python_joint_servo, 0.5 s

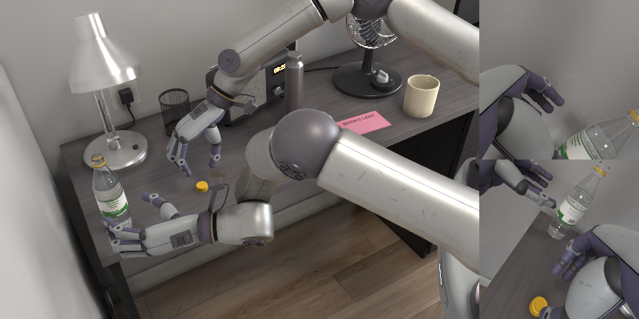R joints -13 56 71 14 25 -44, 661 -41 73, 0 11 -99, 73 68 7, 44, tips 16 21 137, 25 82 138, 5 82 138, -15 82 134. L joints -12 68 92 30 -76 59, 724 154 102, 94 -34 -7, -34 -94 0, 79, tips 16 -4 137, 27 -99 138, 5 -99 138, -16 -99 134. Camera 273 655 745, 29 -71 -64, -94 -33 -7
right.servo_j([-0.226, 0.983, 1.239, 0.243, 0.434, -0.775])
right.gripper.move(0.044)
right.move_thumb(0.016, 0.021, 0.137)
right.move_index(0.025, 0.082, 0.138)
right.move_middle(0.005, 0.082, 0.138)
right.move_ring(-0.015, 0.082, 0.134)
left.servo_j([-0.211, 1.192, 1.612, 0.530, -1.328, 1.024])
left.gripper.move(0.079)
left.move_thumb(0.016, -0.004, 0.137)
left.move_index(0.027, -0.099, 0.138)
left.move_middle(0.005, -0.099, 0.138)
left.move_ring(-0.016, -0.099, 0.134)

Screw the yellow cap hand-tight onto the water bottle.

right.servo_j([-0.251, 1.031, 1.172, 0.107, 0.515, -0.774])
right.move_thumb(0.017, 0.021, 0.136)
right.move_middle(0.005, 0.081, 0.138)
left.servo_j([-0.210, 1.192, 1.613, 0.529, -1.328, 1.024])
left.move_thumb(0.017, -0.004, 0.136)
